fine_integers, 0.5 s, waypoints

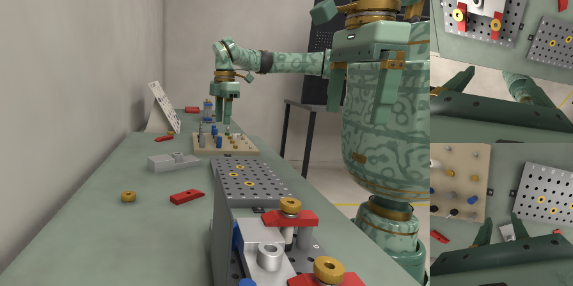R 548 -162 122, -2 1 -100, -32 95 1, 40. L 446 308 224, -1 0 -100, -8 -100 0, 110. Base. Camera 740 682 269, -19 -95 -25, -98 18 6
54798,-16152,12245,5102,-30853,-162,3999,44564,30772,22376,31357,-1261,-101,11000,0,0,0

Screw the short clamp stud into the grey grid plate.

59218,-31178,9228,5038,-31000,-72,3999,44541,30749,22360,31350,-1261,-101,11000,-1,1,0
